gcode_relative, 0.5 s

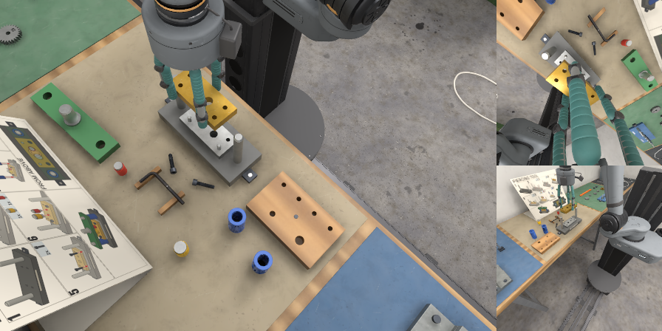R 119 -445 1036, 1 0 -100, -1 -100 0, 73. Base. Camera 405 -645 1564, -24 31 -92, 71 70 5

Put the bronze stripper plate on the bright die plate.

G91 G1 X3.9 Y1.4 Z-72.1 A0.0 B0.0 C0.0 S64.5
